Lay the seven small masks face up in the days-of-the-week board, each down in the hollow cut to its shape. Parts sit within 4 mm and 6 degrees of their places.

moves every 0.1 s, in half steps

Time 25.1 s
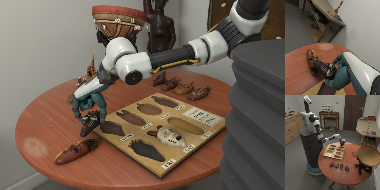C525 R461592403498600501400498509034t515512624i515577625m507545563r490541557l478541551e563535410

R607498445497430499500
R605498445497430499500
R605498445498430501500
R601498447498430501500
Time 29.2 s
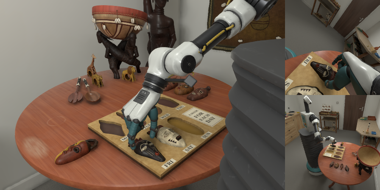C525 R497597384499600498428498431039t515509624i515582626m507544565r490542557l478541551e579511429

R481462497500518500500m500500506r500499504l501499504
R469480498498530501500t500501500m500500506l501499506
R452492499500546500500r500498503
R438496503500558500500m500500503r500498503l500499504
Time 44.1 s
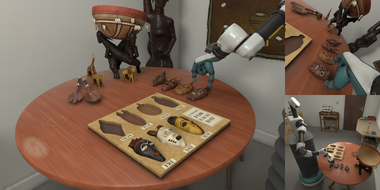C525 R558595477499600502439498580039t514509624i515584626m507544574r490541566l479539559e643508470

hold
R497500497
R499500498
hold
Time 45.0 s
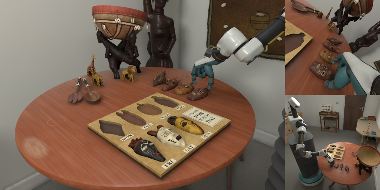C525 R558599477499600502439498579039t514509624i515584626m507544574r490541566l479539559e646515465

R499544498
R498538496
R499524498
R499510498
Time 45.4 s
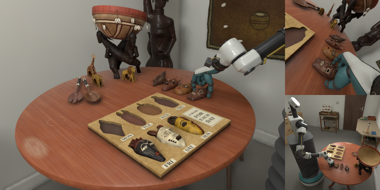C525 R558607477498600502439497579040t514509624i515584626m507544574r490541566l479539559e647524457

R499502498t501501500
hold
R500502500500500500500
Rt502501500
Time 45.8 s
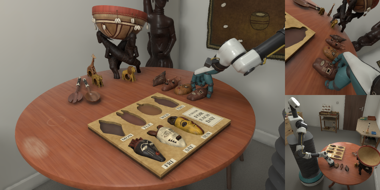C525 R558607477498600501439498579040t514509624i515584626m507544574r490541566l479539559e646524457

hold
Rt501513500i500488500
hold
Ri500488500
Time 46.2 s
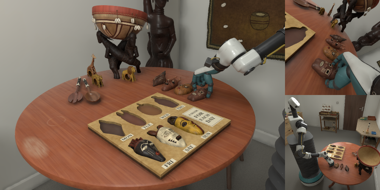C525 R558607477499600501439498579033t514512624i515576626m507544574r490541566l479539559e646524457

Rt501502500i500497499
Rt501509499i501490498m500500498r500500499l500500499
Rt502516498i502483496m500500497r500500497l501500497
Rt502520497i502482496
Rt502521497i502482496m500500497r500500497
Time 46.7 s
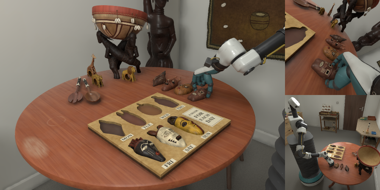C525 R558607477499600501439498579032t514512624i515574625m507544572r490540563l479539557e646524457

R499494498m500500497r500500497l501501497
R499482498i502482496m500500497
R496460500503498501500t501521497m500500497r500500497
R492432497500492500500m500500497r500500497l500500498
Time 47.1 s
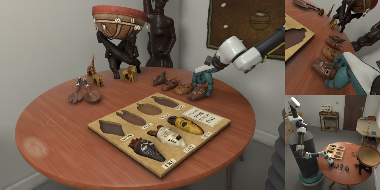C525 R557604477498600502439498579031t515512624i515574625m507544568r491540560l479540554e647521460

R483426490500482500500
R469440483500468500500m500500497r499501497l500500498
R457464477500454500500
R446482471499440498500
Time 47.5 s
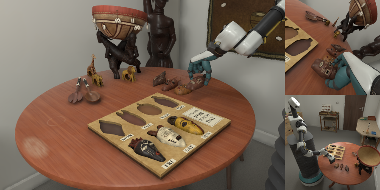C525 R552592475498600501424497564031t514512624i515574625m507544565r490541557l479540552e639503475

R441494469499434498500m500501498r500501499l500501499
R439496470500434500500
R444496472501438502500
R450498476501444502500r500502499l500501500
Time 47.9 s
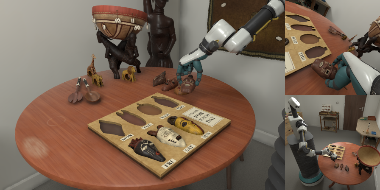C525 R541592469498600500403498525032t514513624i515574625m507545563r490542556l478541551e635505475

R453498477500448500500
R455498478502450499500
R455496478502450499500
R458498479500450500500
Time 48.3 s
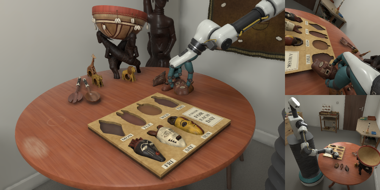C525 R531592465498600500401498489032t514513624i515574625m507545563r490543556l478542551e629511473

R455496478500450500500
R455498476500446500500
R454496474500446500500
R454498474500446500500
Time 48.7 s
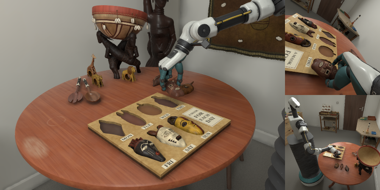C525 R522592461498600499411498455032t514513624i515574625m507545563r490543556l478542551e619518469

R456498475500450500500
R467498480500462500500
R481498486500476500500
R493502494501488502500
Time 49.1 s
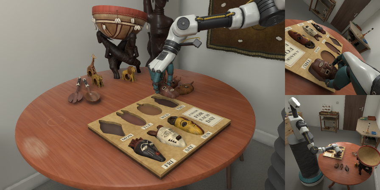C525 R515592457499600498426498433032t514513624i515574625m507545563r490543556l478542551e608525463

R498506496
R502506499
R500502500
hold
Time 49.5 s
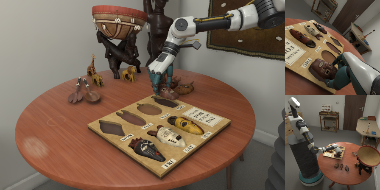C525 R515594457498600498428498431032t514513624i515574625m507545563r490543556l478542551e607526462

hold
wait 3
R503496497
hold
hold
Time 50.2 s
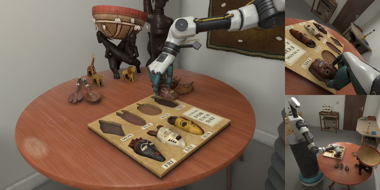C525 R515594457498600499428498431032t514513624i515574625m507545563r490543556l478542551e608526462

hold
R499502498
R499508498499498498500
R499518498
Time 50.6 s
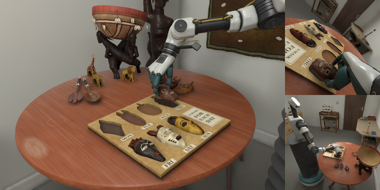C525 R515596457499600498428498431032t514513624i515574625m507545563r490543556l478542551e607527461

R499524498500498500500
R501526497
R500522496
R501514497
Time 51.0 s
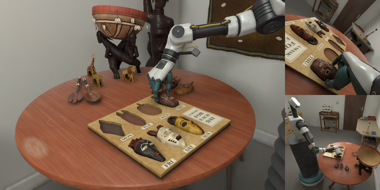C525 R515601457499600498428498430032t514513624i515574625m507545563r490543556l478542551e605530458

hold
R500500500
hold
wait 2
R501496497t501511499i501491499
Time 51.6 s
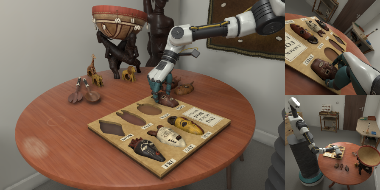C525 R515602457499600498428498430032t514513624i515574625m507545563r490543556l478542551e604530457

Rt501500500i500499500
R501494497t500498500i500502500
R501492497t500496500i500504500
R501482497t500492500i500511500m500499503r500499502l500499501
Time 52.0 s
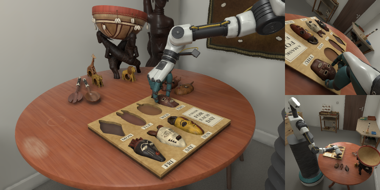C525 R515601457499600498428498430035t515511624i515576625m507545563r490543556l478542551e605530457

R502470499t500496500m500499507r500496504l500500503
R503456501500502500500m500498507r500499505l500499503
R504450505500506500500m500499507r500499503l501498506
R512462512500516500500m500500505r500501505
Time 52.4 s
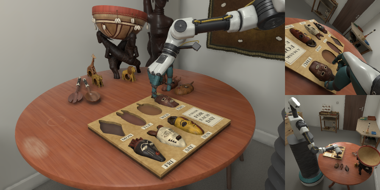C525 R515594458498600498427498431043t515506624i515586625m507543570r490541560l478540555e607526462

R520480522502530499500t500501500l500500503
R532494534502548499500l500500502
R541496543500560500500r500500502
R543496544500562500500m500500501
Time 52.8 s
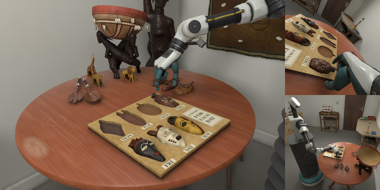C525 R521592465499600500410499456043t515507624i515586625m507544573r490541564l478539559e618517470

R540496541500558500500r500499501l501500501
R537498539500556500500r500499501
R534498538498556501500
R533496536500554500500
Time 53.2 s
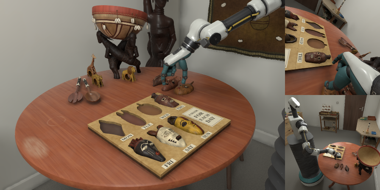C525 R529592473498600500400498494043t515507624i515586625m507544574r490540566l479539560e626510474

R535496539500554500500
R536496541501556502500
R538498542501560502500
R542498547500566500500
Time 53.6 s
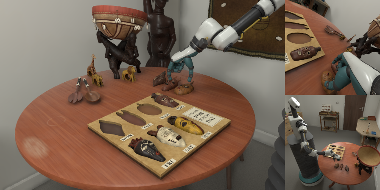C525 R536592482498600501406498533043t515507624i515586625m507544574r490540566l479539560e631505476

R543498549500568500500
R540502546500564500500
R534506538500554500500
R522506525500538500500
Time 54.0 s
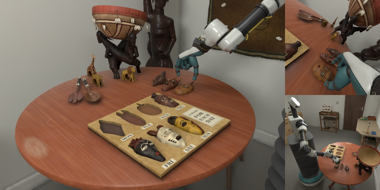C525 R544593491498600501428498569043t515507624i515586625m507544574r490540566l479539560e632503476

R513506514502522499500
R507506506502510499500
R502508499
R499504498
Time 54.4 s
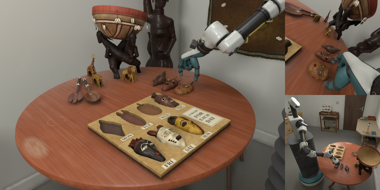C525 R546595493498600502435498576043t515507624i515586625m507544574r490540566l479539560e634507474

R499502498
hold
hold
hold
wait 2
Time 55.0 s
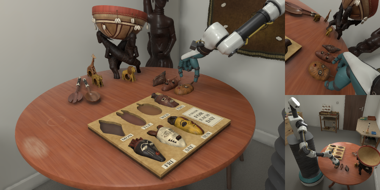C525 R546595493499600502435498576043t515507624i515586625m507544574r490540566l479539560e634508473

R497498497
hold
hold
hold
R500504500
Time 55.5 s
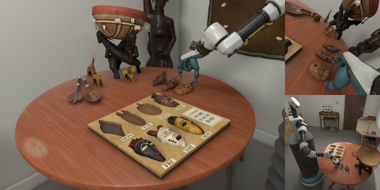C525 R546596493499600502435498576043t515507624i515586625m507544574r490540566l479539560e634509473

R500514500
R500530500
R499542498
R499544498
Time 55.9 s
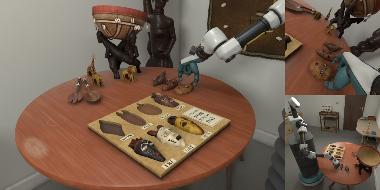C525 R546602494499600502435498576043t515507624i515586625m507544574r490540566l479539560e635518467

R497536497500500500500
R499522498
R499510498
R499502498
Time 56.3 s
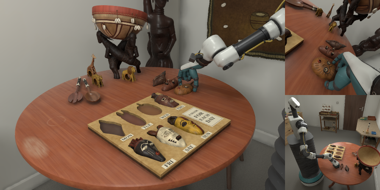C525 R546607494499600502435498576043t515507624i515586625m507544574r490540566l479539560e635524462

hold
Rt501501500
hold
hold
Rt501512500i500488500
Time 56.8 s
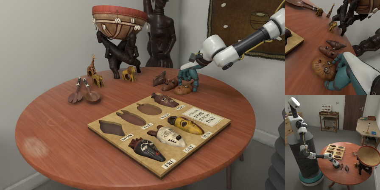C525 R546607494499600501435498576043t514507624i515586625m507544574r490540566l479539560e635524462

hold
Ri500489500
Rt501503500i501498499
Rt501510500i501491499m500500498r500500498l500500498
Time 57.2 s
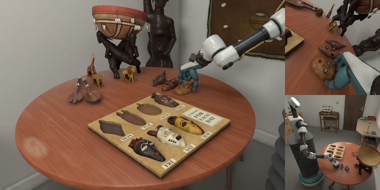C525 R546607493499600501435498576036t514510624i515579625m507544574r490540566l479539560e635524462

Rt501518498i502484497m500500497r500500497
Rt502521498i502482497m500500497l500500497
Rt502522497i502482497m500500497r500500497
R500494500m500500497r500500497l501500498
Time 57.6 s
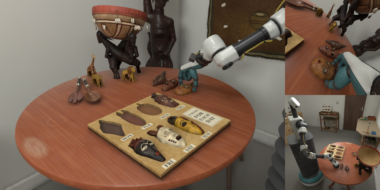C525 R546607493499600501435499576035t514510624i516577625m507544571r490540563l479539557e634524462

R500482500m500500497l501501498
R495460498500498500500i501481497m500500497r500500497l501501498
R490434491500494500500
R480426478500482500500m500500497r499500497l500500498
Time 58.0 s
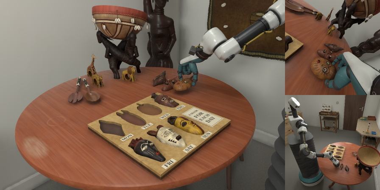C525 R545598493499600501433498574034t515512624i514578625m507544567r491540559l479540554e635516468

R469438463500468500500
R453460448500456500500m500500497r500501498l500500498
R440480437500444500500
R433492431500436500500
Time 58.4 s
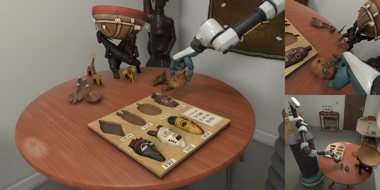C525 R535592482499600501412498548034t515512624i514578625m507544564r491541557l479540552e632509473

R431496432500434500500t501520497m500501499r499501499l500501499
R434498435500436500500
R436498434500438500500
R435498432500436500500t500520497i503480496m500501499r500502499l500501499
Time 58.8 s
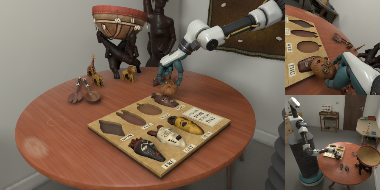C525 R522592469499600500400499506034t515512624i514578625m507545563r490542556l478541551e625521466

R433496431501434502500
R433496431501434502500
R432496429500432500500
R432496429500432500500
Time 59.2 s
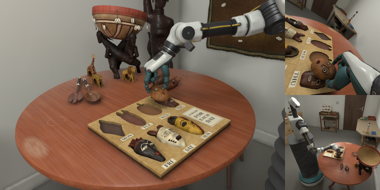C525 R508592456499600499408498461035t514512624i515578625m507545562r490543556l478542551e611530458

R438496433500438500500
R447498443501448502500
R463498461501462502500
R479500477500476500500
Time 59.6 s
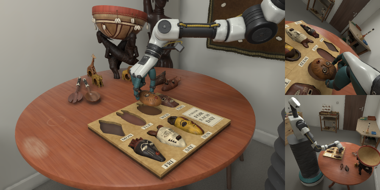C525 R498592445499600498426498433035t514512624i515578625m507545562r490543556l478542551e593535447

R493502488
R499504494t503520498
R502504499501500502500
R502502499
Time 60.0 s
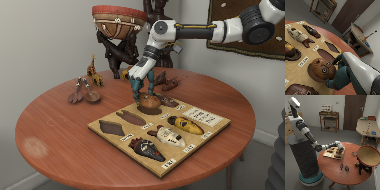C525 R497594445498600498428498431035t515511624i515578625m507545562r490543556l478542551e590535445

hold
hold
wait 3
R503496501
R504496500
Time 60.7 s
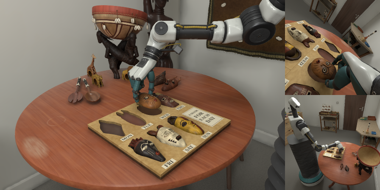C525 R497594445498600498428498431035t515511624i515578625m507545562r490543556l478542551e590535445

hold
hold
hold
R502500499
R502508499500498500500
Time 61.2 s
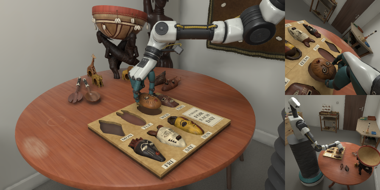C525 R498595445498600498428498431035t515511624i515578625m507545562r490543556l478542551e591535445

R502518499
R502524499500496500500
R502524499
R501522497
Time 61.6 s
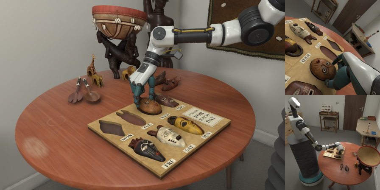C525 R498600445499600498429498430035t515511624i515578625m507545562r490543556l478542551e589535443

R503514497
R501504497
R502498499
hold
hold
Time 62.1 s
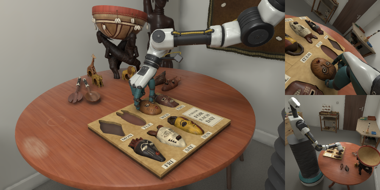C525 R498602445498600498429498430035t515511624i515578625m507545562r490543556l478542551e588536442

Rt501511499i501490499
R502496499t500499500i500499500
R502494499t500498500i500502500
R501490497t500496500i500504500
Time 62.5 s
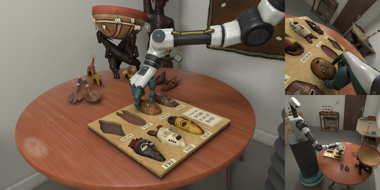C525 R498602445499600498429498430038t515509624i515579626m507545562r490543556l478542551e588536442

R501480497t500494500i500508500m500499503r500499502l500499501
R502470499t500497500m500498507r500496504l501497503
R503456503500502500500t500499500m500498507r500499505l500499504
R504450509500506500500m500499507r500499503l501498504
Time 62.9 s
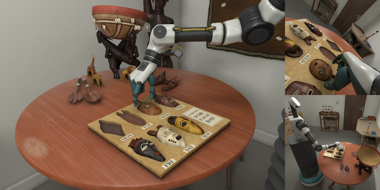C525 R498596445498600498429498430044t515505624i515587626m507543568r490540559l478540553e590535445

R510462533500518500500t500501500m500500505r500501505l501499506
R517480558500530500500
R526494589500544500500m500500502
R532496613500556500500r500500502
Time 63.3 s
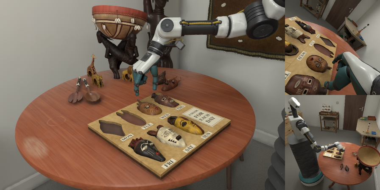C525 R501592457498600499416498445044t515506624i515587626m507543573r490541564l479539559e597531453

R536498626500562500500
R535496631500566500500r500499501
R535496631502566499500r500499501
R535496631502566499500
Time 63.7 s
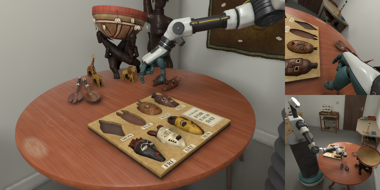C525 R508592483498600499401498487044t515506624i515587626m507543574r490541566l479539559e606523464

R535496631502566499500
R535498631501566502500
R532502617501560502500
R529506601502552499500
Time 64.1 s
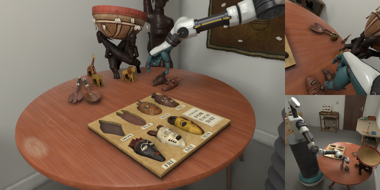C525 R515592510498600500405498531044t515506624i515587626m507543574r490540566l479539559e607520467

R521508572502538499500
R511508541502524499500
R505508517502512499500
R502508504
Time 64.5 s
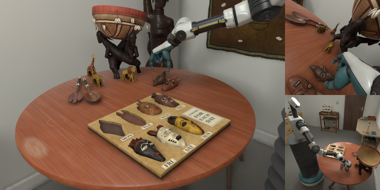C525 R517594521498600501413498549044t515506624i515587626m507543574r490540566l479539559e604521466

R501506497
R500502496
hold
hold
